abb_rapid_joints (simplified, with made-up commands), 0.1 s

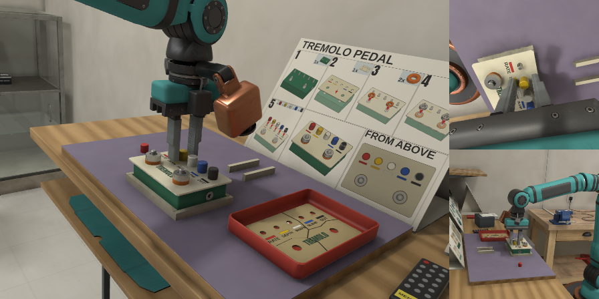R joints -17 1 102 0 76 99, 639 180 75, 0 0 -100, 99 14 0, 28. Camera 354 -377 312, 52 78 -34, 85 -52 11
MoveAbsJ [-17.3,1.3,102.0,-0.1,76.5,99.1], v10, fine, tool0;
g_MoveTo 28.0;

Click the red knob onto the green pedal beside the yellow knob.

MoveAbsJ [-17.2,1.2,101.4,-0.1,77.2,99.0], v30, fine, tool0;
